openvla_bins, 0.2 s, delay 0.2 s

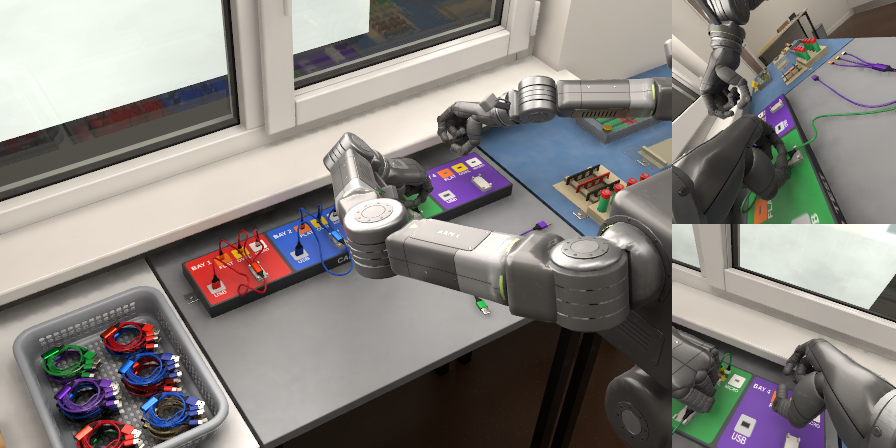R 226 -154 1759, -42 74 53, -51 -67 54, 5, tips 18 32 107, 18 62 108, 7 43 75, -10 40 66, -22 39 60. L 152 -33 1724, 17 65 74, -84 48 -23, 0, tips 16 -43 104, 19 -52 107, 6 -45 63, -10 -43 56, -22 -42 51. Base. Camera 1160, 0 -75 -67

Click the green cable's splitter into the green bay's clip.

128 128 128 128 128 128 13 128 128 128 128 128 128 128 128 128 128 128 128 128 128 128 128 130 129 128 128 128 0 128 128 128 128 128 128 128 128 128 128 128 128 128 128 128 128 128 128
